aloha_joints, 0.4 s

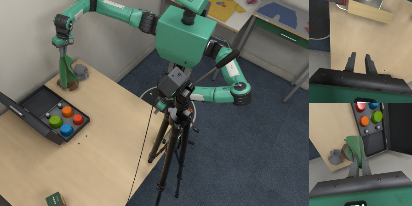R joints 123 83 -107 98 -91 93 -59, 531 -580 389, 22 -6 -97, 94 -27 23, 9. L joints 105 29 -120 120 -99 49 -1, 482 40 181, 12 -25 -96, 99 -6 14, 26. Torso joints 622. Base. Camera 1292 260 1418, -56 -17 -81, -43 90 11
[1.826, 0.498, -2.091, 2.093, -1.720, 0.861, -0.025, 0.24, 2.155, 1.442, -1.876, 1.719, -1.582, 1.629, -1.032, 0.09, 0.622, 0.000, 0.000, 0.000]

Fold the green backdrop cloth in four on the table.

[1.813, 0.566, -2.077, 2.104, -1.696, 0.811, -0.060, 0.27, 2.247, 1.384, -1.947, 1.861, -1.525, 1.681, -0.720, 0.05, 0.621, 0.000, 0.000, 0.000]
